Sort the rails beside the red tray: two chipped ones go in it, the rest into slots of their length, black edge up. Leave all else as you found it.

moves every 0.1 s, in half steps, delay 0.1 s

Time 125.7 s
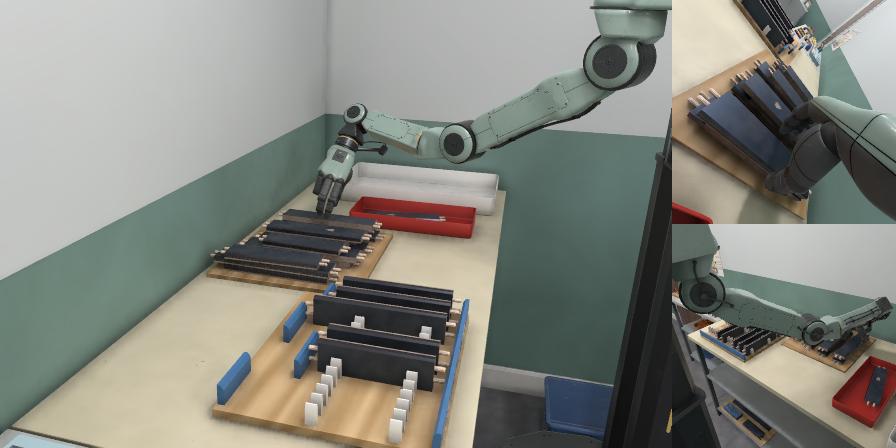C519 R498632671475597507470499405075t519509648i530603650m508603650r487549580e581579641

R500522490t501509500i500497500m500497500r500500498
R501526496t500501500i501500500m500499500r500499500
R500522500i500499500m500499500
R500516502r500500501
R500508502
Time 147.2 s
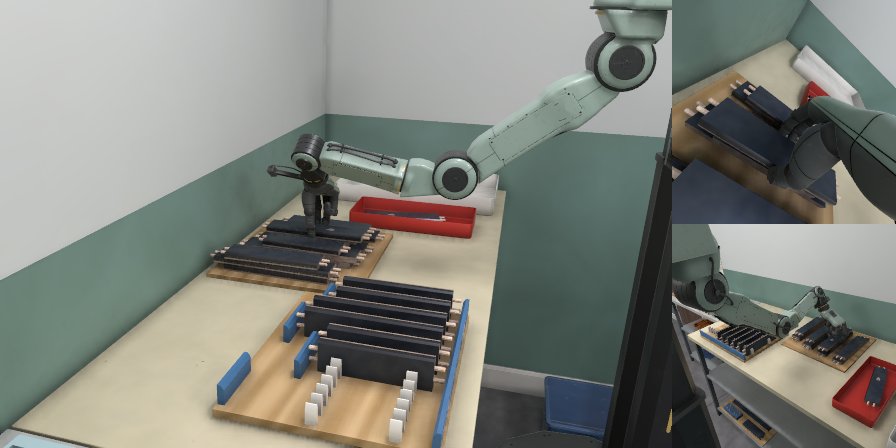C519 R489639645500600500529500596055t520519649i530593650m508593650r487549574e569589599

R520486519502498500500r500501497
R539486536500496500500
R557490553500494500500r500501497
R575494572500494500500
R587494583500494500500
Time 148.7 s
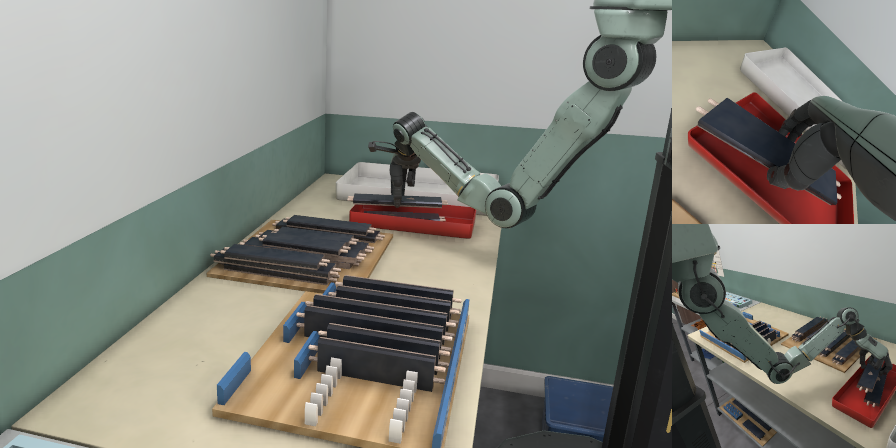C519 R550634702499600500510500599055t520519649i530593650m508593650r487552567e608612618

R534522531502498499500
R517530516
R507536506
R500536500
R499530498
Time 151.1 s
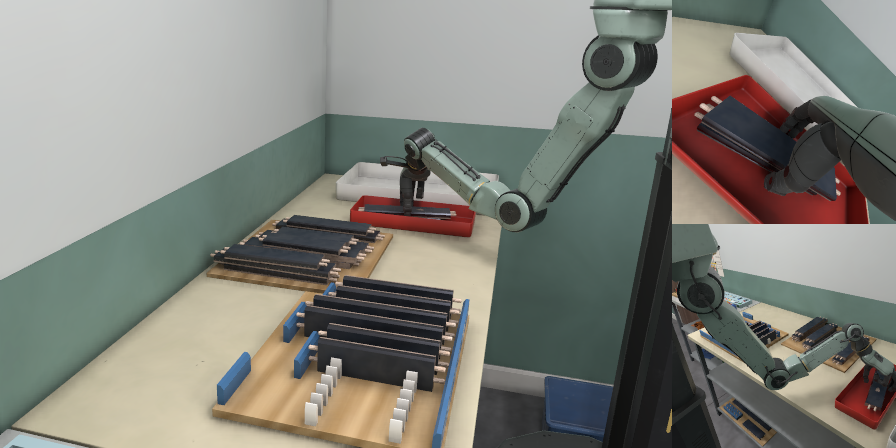C519 R557645708500600501509499600077t519509649i531603650m508607649r487549578e615615618

R500494500m500501501
R500484500t500501500m500500501
R500474500m499499501
R500468500m500496500
R497468495m500496500
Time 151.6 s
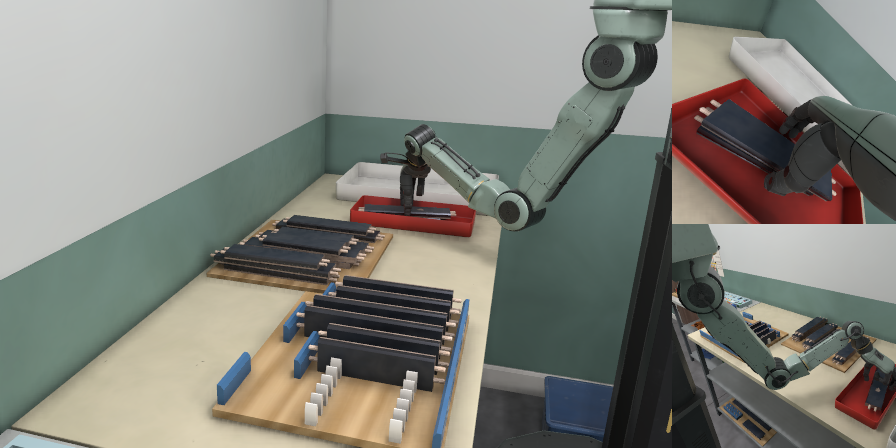C519 R557642708500600501509499600077t519509649i531603650m508607650r487549579e614614618

R489472487
R478480472
R463484456500504500500
R447490438500506502500
R433494422500506502500
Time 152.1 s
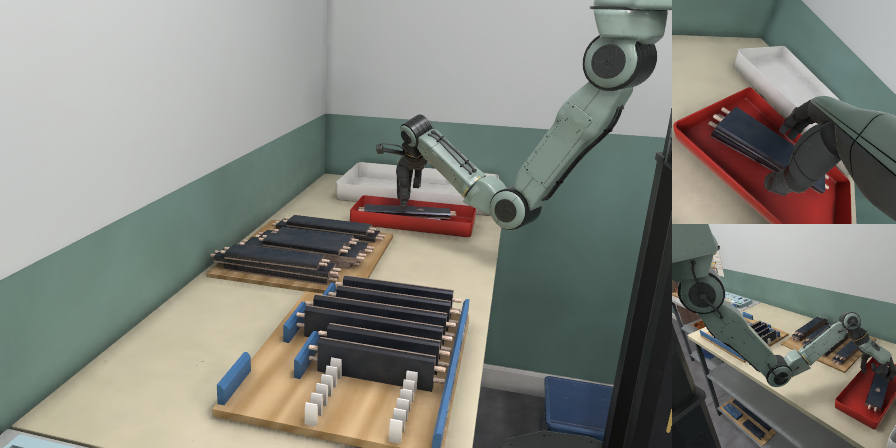C519 R552635702500600501510499599075t519509649i531603650m508604650r487549579e611613618

R426498414500506500500
R423500411500506500500
R423500409498506501500
R424500407498506501500
R421500409500508502500
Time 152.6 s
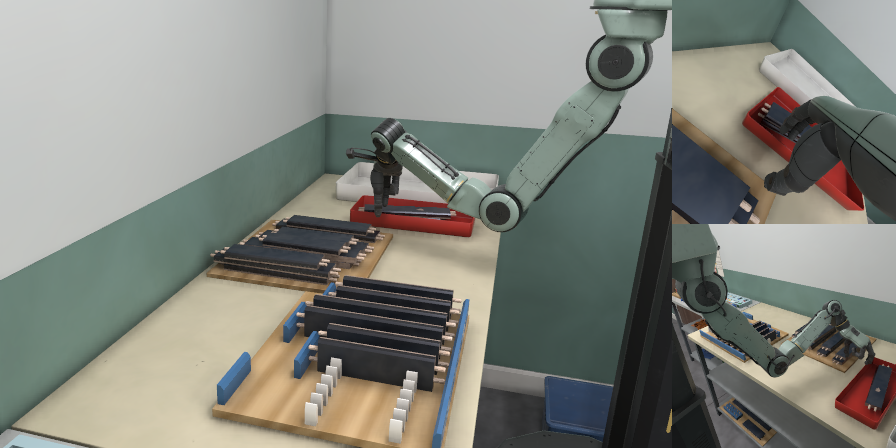C519 R531634679499600502516499599075t519509649i531603650m508604650r487549579e601612609

R421500409500508502500
R421498409500506502500
R423498409498506501500
R423498409498506501500
R423496409500506502500
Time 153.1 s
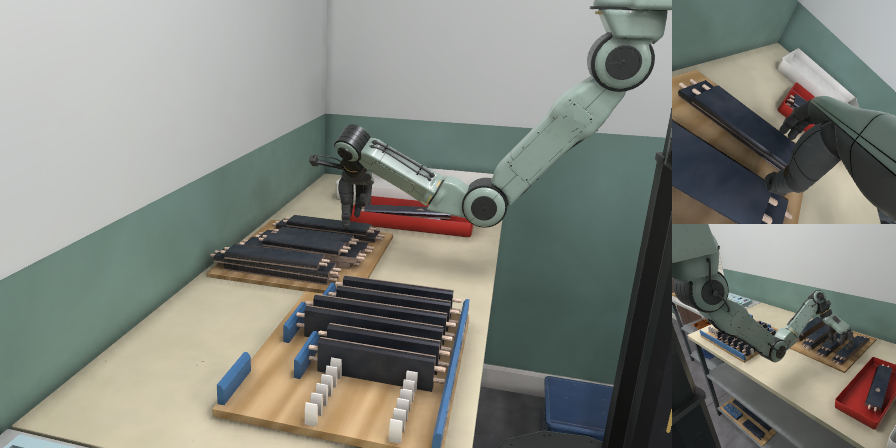C519 R512634656498600502523498597075t519509649i531603650m508604650r487549579e587605600

R423494409499506504500
R425494410499506504500
R433494420500506502500
R444496433500504502500
R458496451498504501500
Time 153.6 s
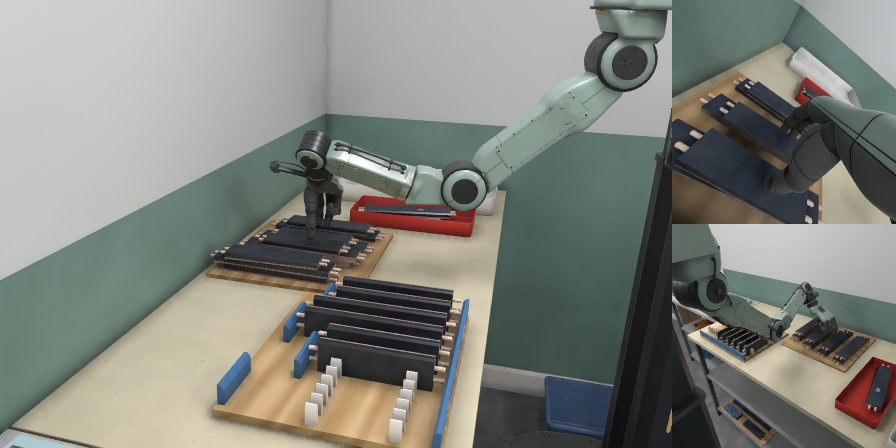C519 R489633629496600503530498595075t520509649i531603650m508604650r487549579e570592590

R473496469
R485498484
R496500493
hold
hold
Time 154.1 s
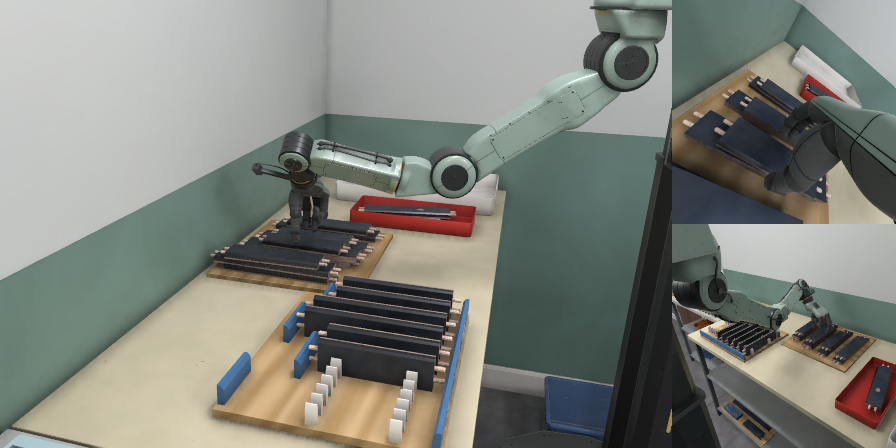C519 R482632620496600502532499595075t519509649i531603650m508604650r487549579e564585587

hold
R502518500t500502500i500497500m500496500
R502534499t500504500i500495500m500495500
R502534499m500495500
R502522500t500504500i500495500m500495500
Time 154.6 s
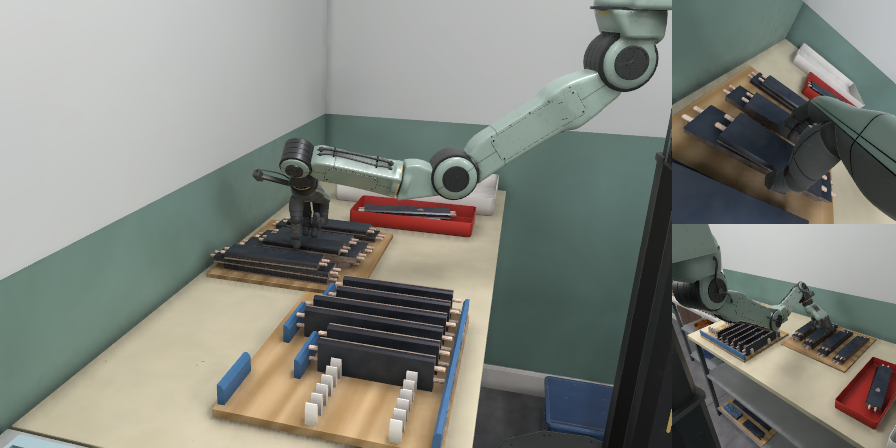C519 R482636620496600502532500595071t520511649i531600650m508601650r487549579e565586587

R502512500t500504500i500495500m500495500
Rt500504500i500495500m500495500
Rt500504500i500495500m500494500
Rt500504500i500495500m500494500
Rt500501500i500499500m500499500
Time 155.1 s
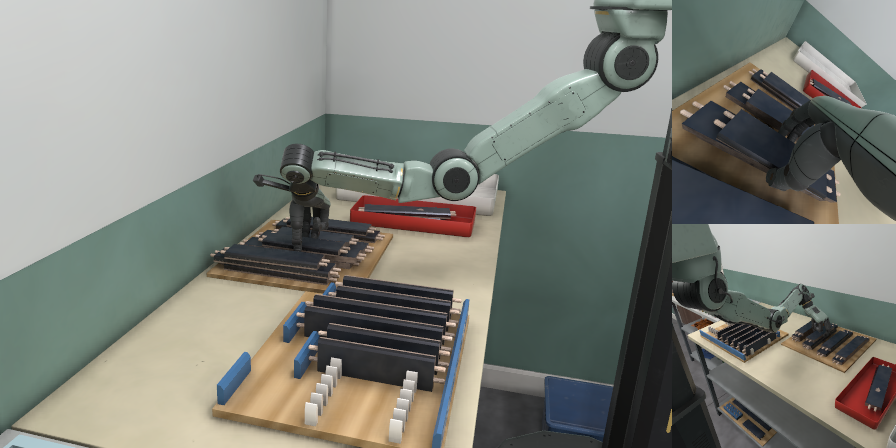C519 R482639620495600502532500595058t520516649i531593650m508593650r487549579e565586587

Rt500508499i500497499m500498498r500500499
Rt501515498i500495499m500495498r500500496
Rt501519498i499492499m500492498
R500494500t501517498m500491498r500500496
R502488500501498502500t501518498i499489499m500489498r500500497
R506486508501496502500r500500497
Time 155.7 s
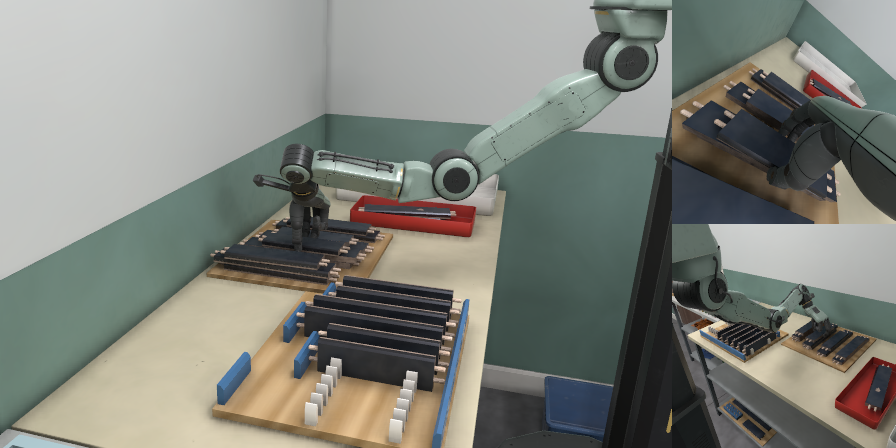C519 R482639620495600502532500595055t520518649i531592650m508592650r487549575e565586587

R519488515500492500500t501518497r500501497
R532490528500484500500
R544494540500478500500t501519497i499491499m499491498r500501497
R555496546500474500500
R559498552500472498500r500501497
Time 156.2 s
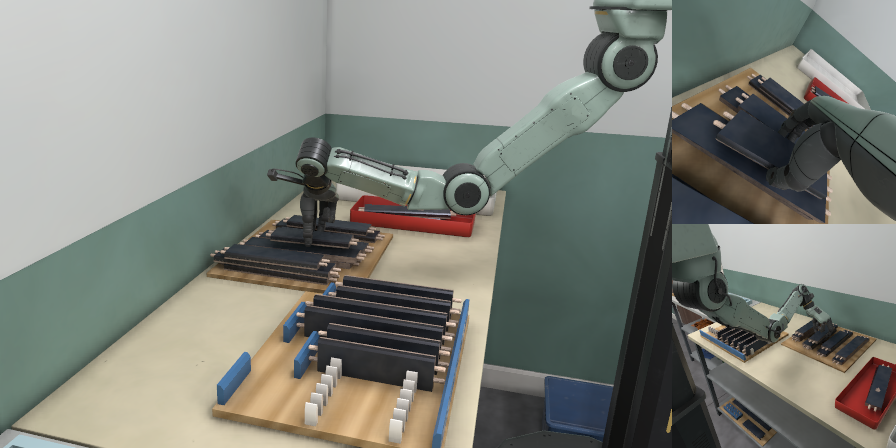C519 R489636626494600501520500598055t520517649i531591650m508591650r487550571e575596589

R563500554500470498500
R570500560500466500500
R579500566500462500500r500501499
R585500572502460500500
R590500578502458500500
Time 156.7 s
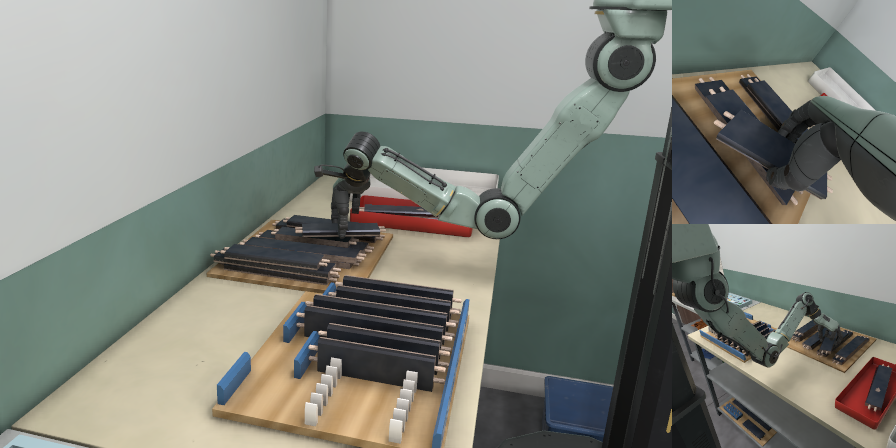C519 R508636642495600499488500599055t520518649i530591650m508591650r487551568e597612596

R590500578500458500500
R587500575500458500500
R583498572500458500500
R580498569500460500500
R580498569502462499500
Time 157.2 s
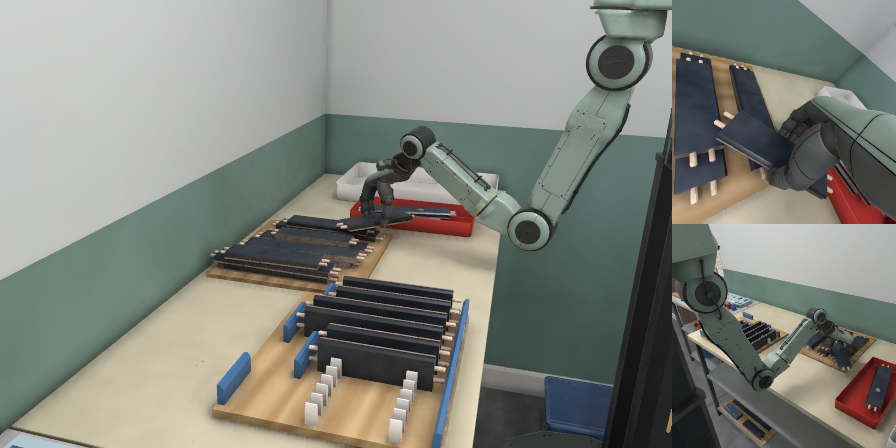C519 R532636663494600497449500586055t520518649i530591650m508591650r487552567e619620601

R578496568502464499500
R578496568500464498500
R580496569500462500500
R582498569500460500500
R581498571500460498500
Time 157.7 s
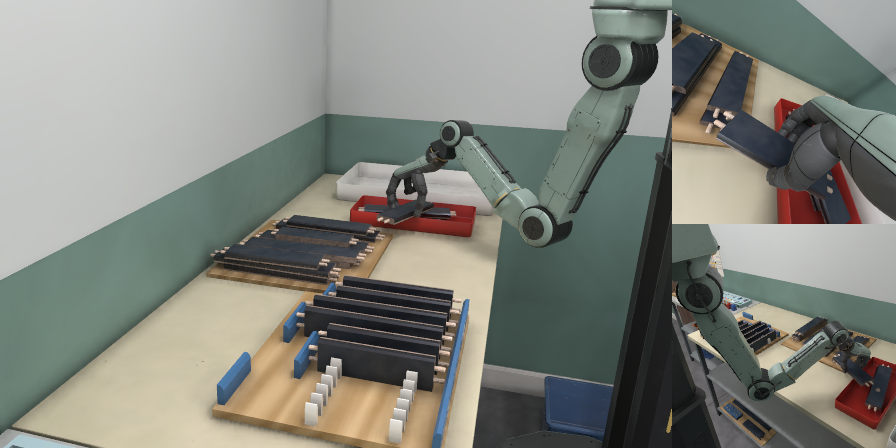C519 R555635682496600496421499562055t520518649i530591650m508591650r487552567e628621609

R580498571500460498500
R570500560500466500500
R555504546500474500500
R534510529500484498500
R517514514500492498500
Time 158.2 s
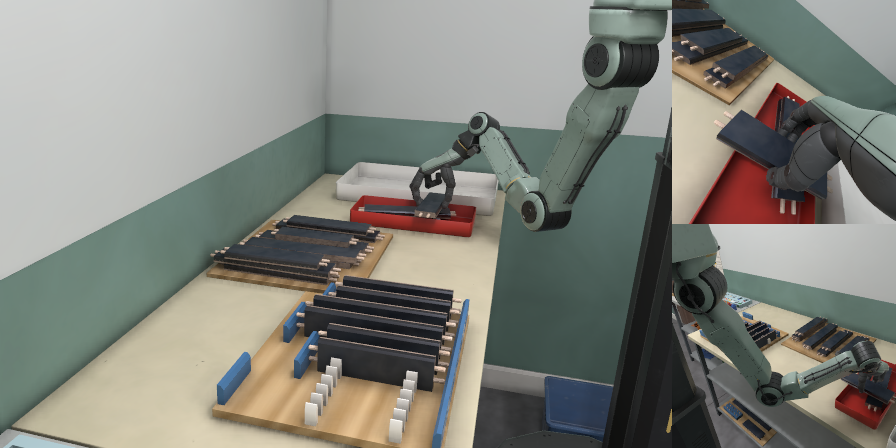C519 R575636699497600495405499532055t520518649i530591650m508591650r487552567e632617624

R507514506500496498500
R501512502
hold
hold
hold
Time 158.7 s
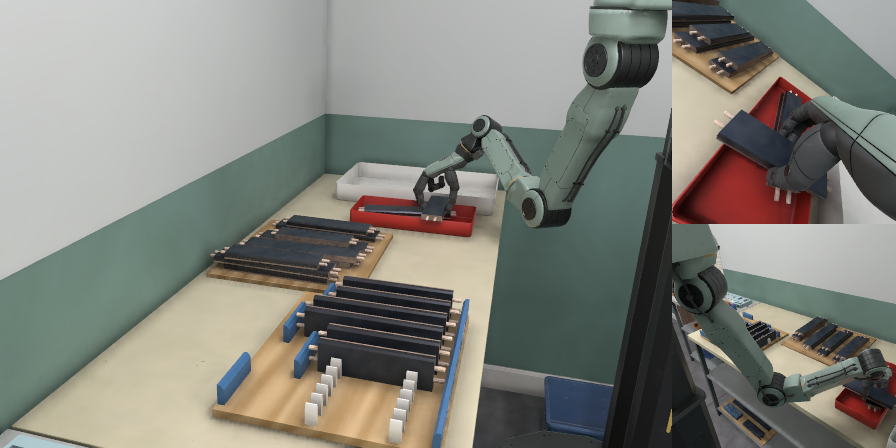C519 R577639701498600495404500528055t520518649i530591650m508591650r487552567e633616626

R502502500t500512499i500494499m500495499
R504502501t500502500i500499500m500499500
R504498499503500505500t500499500i500501500m500501500
R502496499506500510500
R504494493509500521500t500499500i500501500m500501500
R506496485513500532500i500501500m500501500
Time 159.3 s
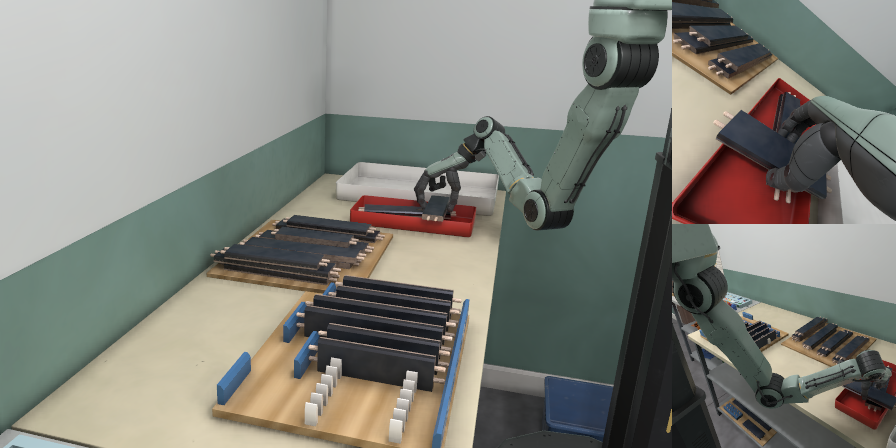C519 R578639701495600497404496528058t520515649i531593650m508593650r487552567e634617624

R511498482515500539500t500496500i500504500m500504500
R512500484513500538500t500496500i500506500m500506500r500498505
R508500492508500525500t500498500m500504500r500497507
R503502497t500501500i500502500r500497508
Rr500499507
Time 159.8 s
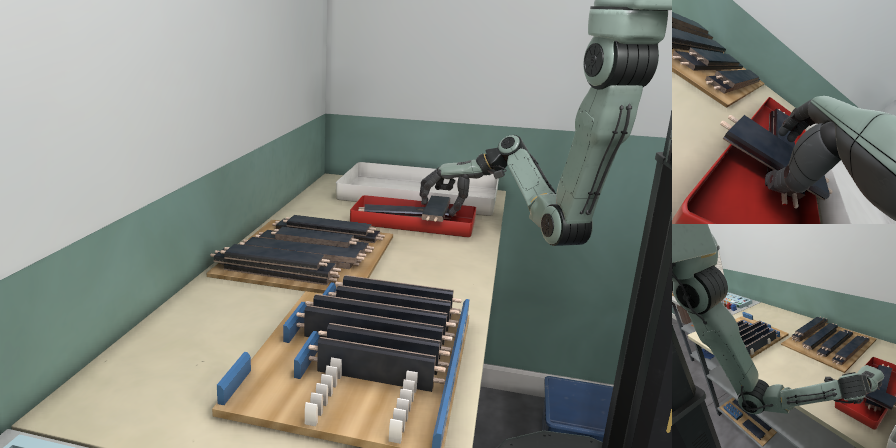C519 R579638698465593509410464525068t519512649i531598650m508598650r487549572e641622610

Rr500500505
R500500498501500502500t500502500i500499500m500498500r500500503
R509502490506502516500t500505500i500495500m500494500r500500502
R516506483511502531500t500509500i500492500m500491500
R520510484511500538500t500511500i500490500m500494500
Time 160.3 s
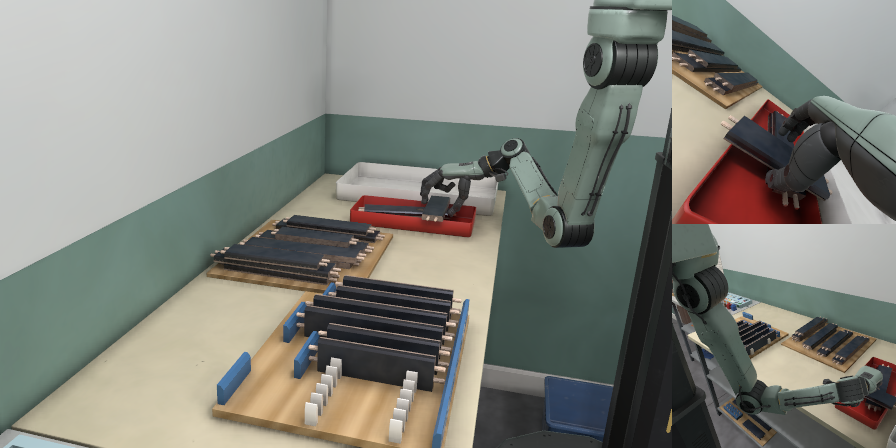C519 R579638698460591511412459525063t520515649i531597650m508596650r487548579e642623607

R518514492511500540500t500504500i500495500m500494500
R511516497510500535500t500503500i500496500
R504518499509500531500i500497499m500498499
R496514501506500524500t500507499i500494499m500497499r500500498
R489508503504502517500t500502500i500499500m500499500r500500499
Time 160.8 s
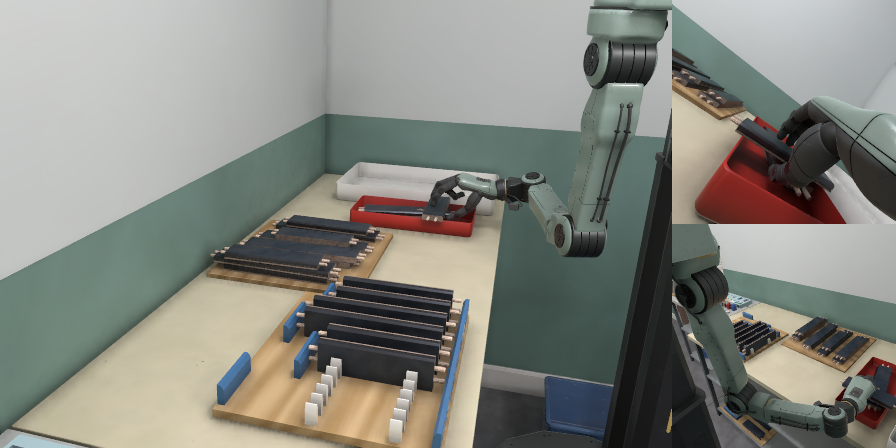C519 R582641696432571519432429519045t520524649i531587650m508587650r487548580e645625598

R487504503502502511500t500503499i500499500m500498500
R489498502t500498500i500502500m500501500r500500501
R493478502
R496460501
R494452501
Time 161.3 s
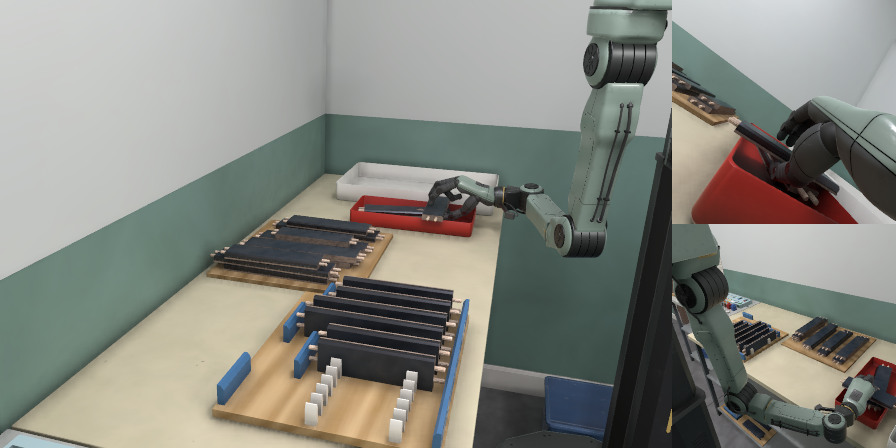C519 R579639697426564521439423518041t520526648i531586650m508586649r487548579e645625598

R489454502
R485460504501500496500
R480468507498498489500
R476480506492498473500t500501500
R476490506488500458500
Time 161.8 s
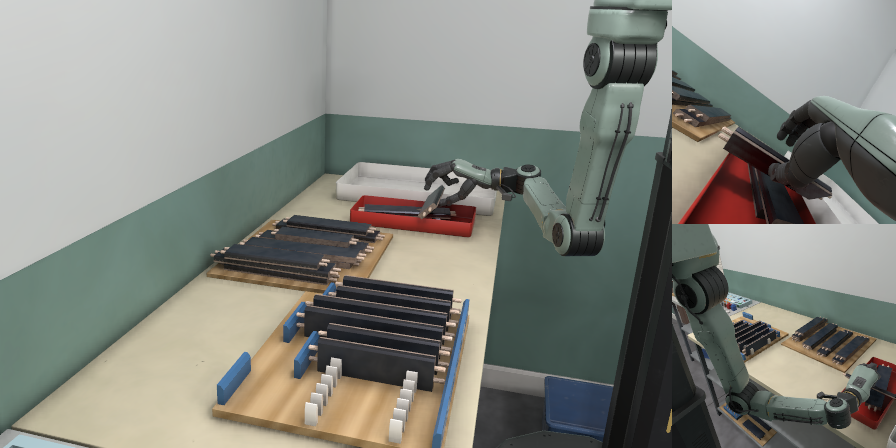C519 R576629697428566521436425518043t520525648i531586650m508587649r487548580e644624600

R476496506486500449500
R473500508485500445500
R473502510485500445500
R471502509485500443500
R469502509485500443500
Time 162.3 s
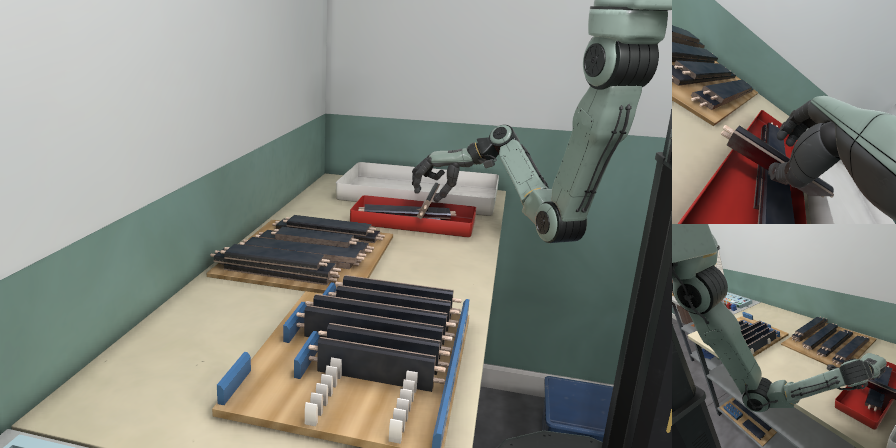C519 R570629699468594509409467526042t520526649i531586650m508587649r487548580e637620616

R476500506490500458500
R487500503495500478500
R496500501
hold
R500500500500500500500
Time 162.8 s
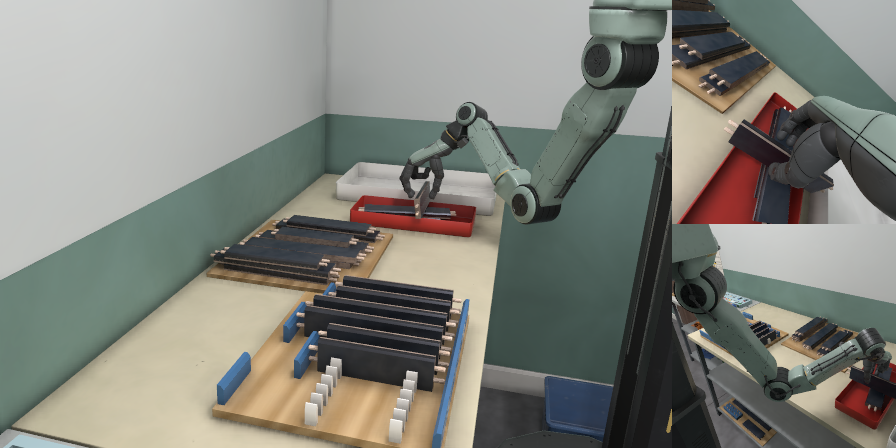C519 R566630700500600500404500528042t520526649i531586650m508587649r487548580e627614628

R500500500
hold
hold
hold
hold
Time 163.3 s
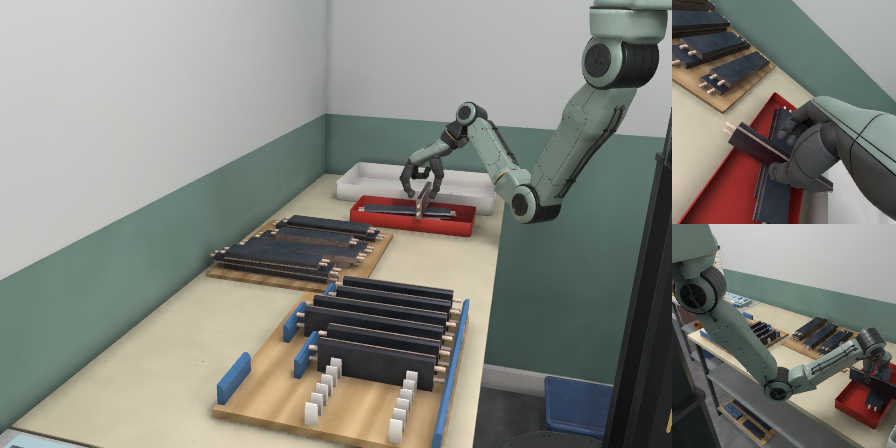C519 R566629700500600500404500528042t520526649i531586650m508587649r487548580e627614628

hold
hold
R514496512t500503500i500497500m500497500
R523494522t500507500i500494500m500494500
R516496518t500509500i500491500m500491500
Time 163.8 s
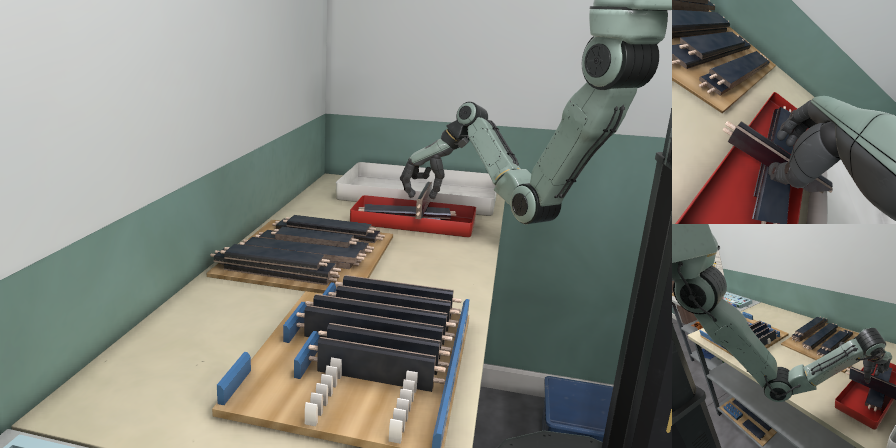C519 R567629701500600500404500528041t520526649i531586650m508586649r487548580e627614629

Rt500511500i500490500m500490500
R500500500t500510500i500489500m500489500
Rt500501500i500499500m500499500
Rt501511497i499494498m500495498r500500498
Rt502523492i498489496m500490495r500500496
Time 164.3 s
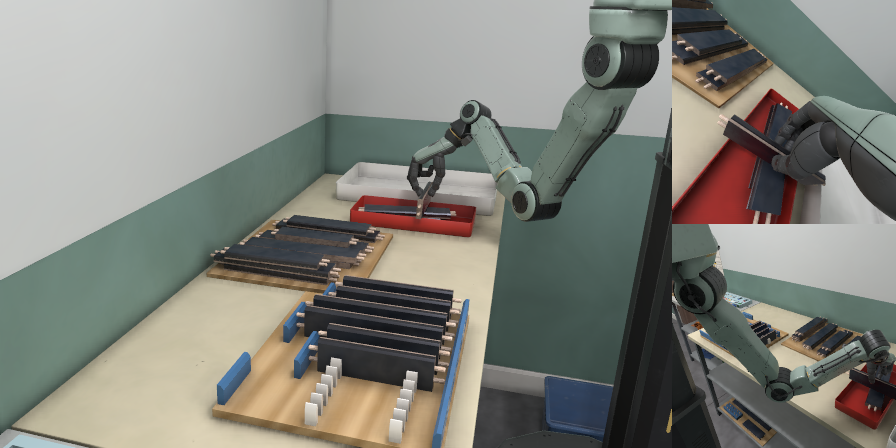C519 R569629704500600500404500528015t520539649i531573650m508573650r487548580e628613630

Rt503531488i498484495m499485494
Rt503528489m499486494r500500496
Ri498484495m499485494r500500497
R500498500t503527489i497485495m499486494r500500497
R500494500t503526490i497486495r500501497
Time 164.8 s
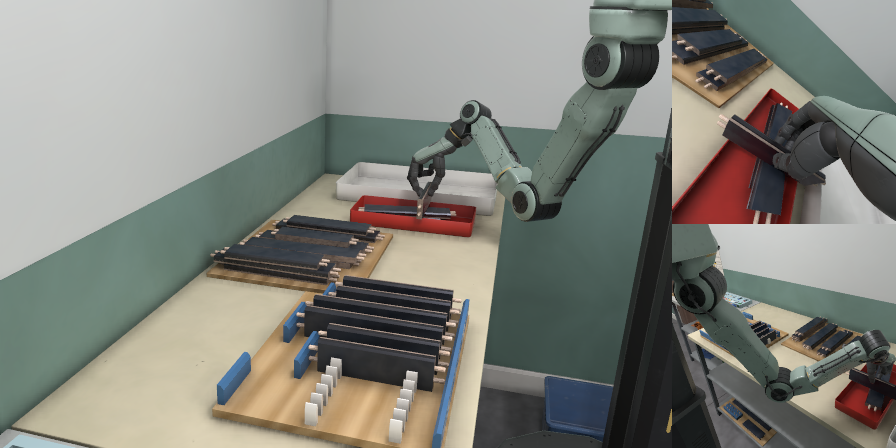C519 R569629704500600500404500528010t520543648i531571650m508572649r487548574e628613630

R499488498t503524490i497488495m499488494r500501497
R497484487500498500500t502522491m500489495r500501497
R494486472500494502500t502520493i499489496m500490496r500501497
R490488448501490502500
R485488426501486502500r500501498
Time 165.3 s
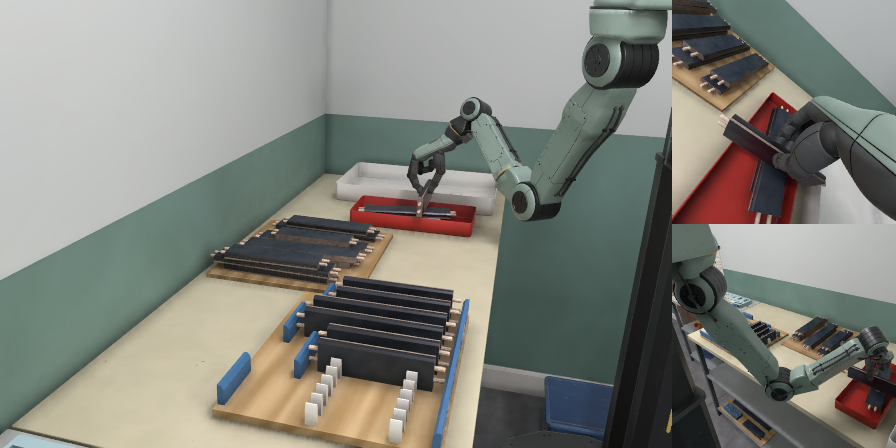C519 R569626701499600500403499526010t520542648i530572650m508571649r487550569e628613630

R480490405499480504500
R474492389499476504500t502520493i498490497m499491496r500501499
R474494380501474504500t502519493
R474494376501474506500
R474494376499474504500
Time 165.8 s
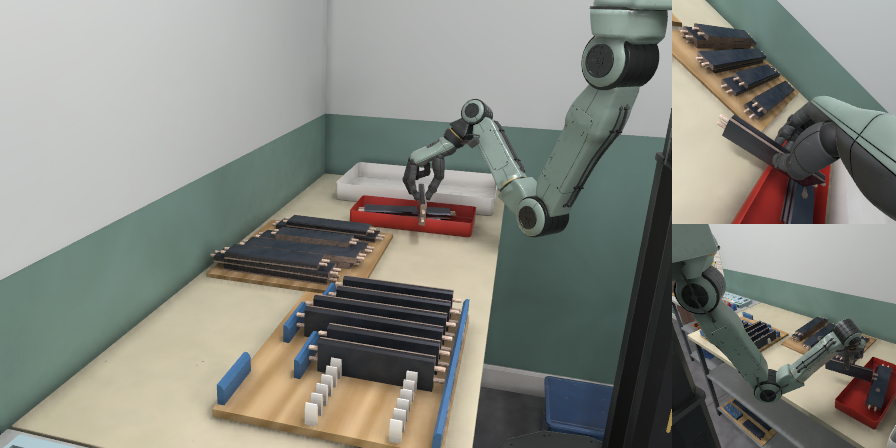C519 R562624674496600502400496506011t520542648i531572650m508572650r487551567e629619616

R472494378499474504500
R472494378501474504500
R472492378501474504500
R472490378500474502500
R472492378500474502500
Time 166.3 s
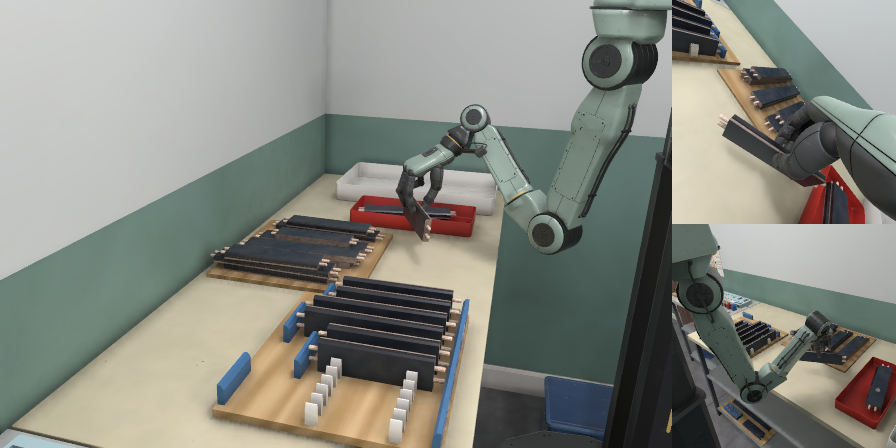C519 R555622640491600502402492482011t520542648i530572650m508572650r487551567e632623601

R472492378500474502500
R473490376500472502500
R472490378501472502500
R472490378501474502500
R471488376500474502500
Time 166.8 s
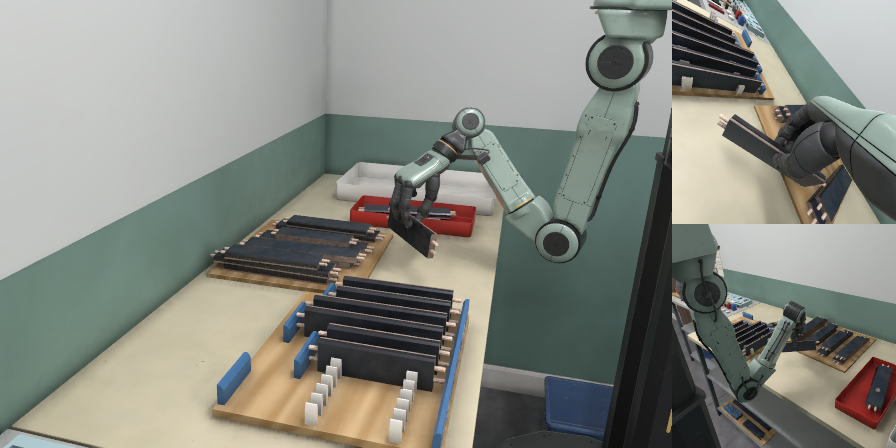C519 R547619606490599502410492458011t520542648i530572650m508572650r487551567e632624592

R470490377500474500500
R470492377500474498500
R470490377499474498500
R470492377498474500500
R470496377500474500500
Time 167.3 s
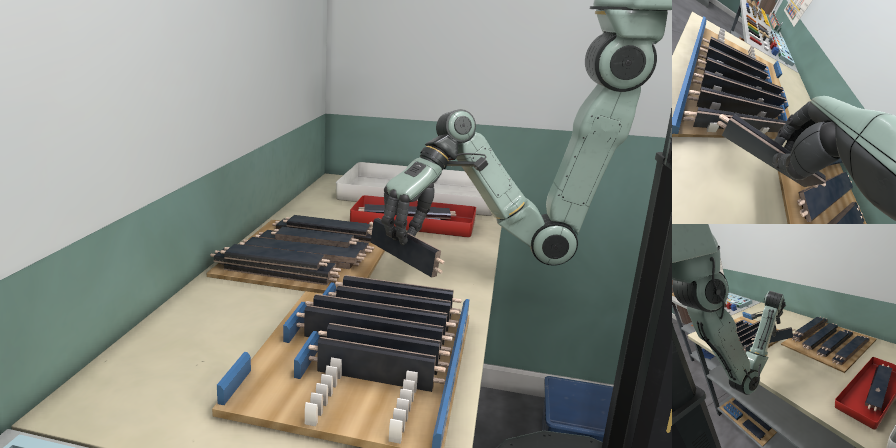C519 R539617572491600502423494437011t520542648i530572650m508572650r487551567e624623587

R471498376500474498500
R471498376499474496500
R468500377499474496500
R468502377499474498500
R471502376499474498500
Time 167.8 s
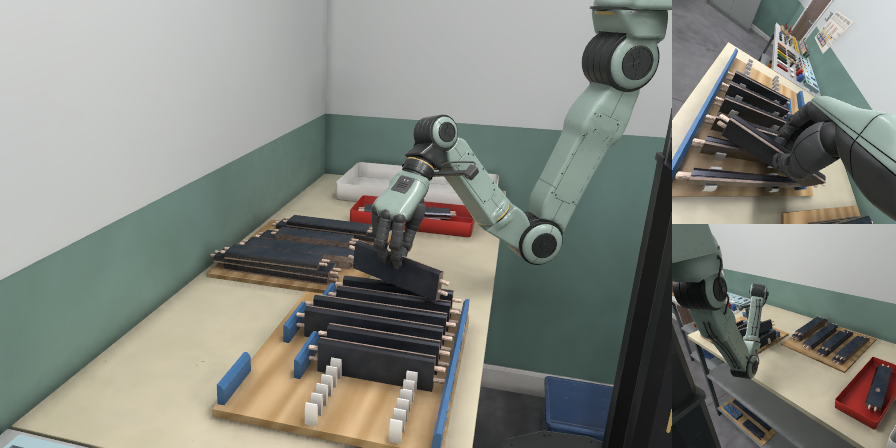C519 R531617538494600502441498420011t520542648i530572650m508572650r487551567e610619577

R471502376499474496500
R470502377497474495500
R469502381497476497500
R474500397497480497500
R479498417499482498500
